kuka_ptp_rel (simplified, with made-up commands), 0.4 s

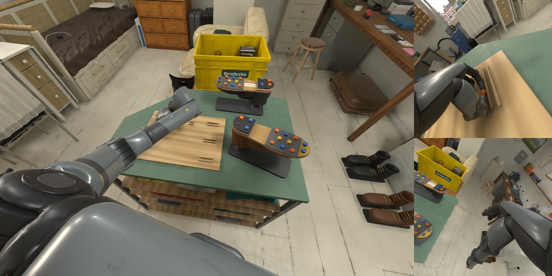R joints 60 91 -12 112 92 -99 38, 505 -335 1281, 0 0 -100, 100 0 0, 96, tips 17 -13 122, 29 106 123, 6 107 125, -18 107 121. L joints 31 35 -31 68 16 -107 127, 571 419 746, 0 1 -100, 35 -94 -1, 4, tips 17 -30 107, 25 -57 108, 6 -44 72, -13 -40 63. Torso joints 622. Base. Head 21 53. Camera 120 27 1369, 57 22 -79, 36 -93 0

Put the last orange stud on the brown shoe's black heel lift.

L: PTP_REL {A1 0.03, A2 0.06, A3 0.12, A4 0.33, A5 -0.01, A6 -0.36, A7 -0.05}
L: GRIP(0.0)
L: SET_index({index_x 0.0, index_y 1.0, index_z 0.0})
L: SET_middle({middle_x 0.0, middle_y -0.1, middle_z -2.8})
L: SET_ring({ring_x -0.1, ring_y 0.0, ring_z -2.8})
